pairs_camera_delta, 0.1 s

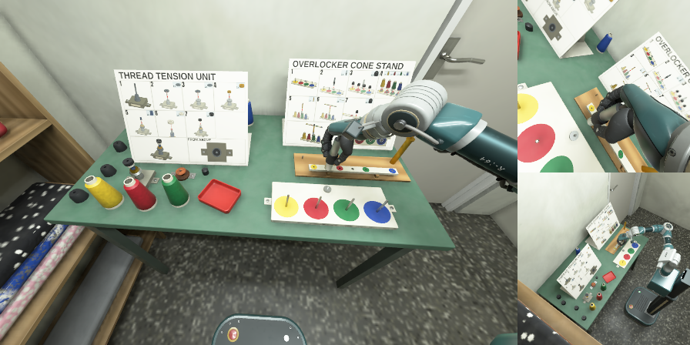R 206 -47 523, 0 66 75, -40 -69 60, 21, tips 15 24 124, 24 61 125, 7 58 125, -10 41 57, -21 41 52. Base. Head 3 49. Camera 492, 0 -66 -75

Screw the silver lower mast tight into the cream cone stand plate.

position x=+10 y=+37 z=+0 rotation rx=-0.4 ry=-1.8 rz=-2.0 grip=-15 thumb thumb_x=+1 thumb_y=+10 thumb_z=-2 index index_x=-1 index_y=-5 index_z=-1 middle middle_x=+0 middle_y=-5 middle_z=-2 ring ring_x=-1 ring_y=+1 ring_z=-1 little little_x=+0 little_y=+0 little_z=+0 | base forward=+0 left=+0 turn_left=+0.0
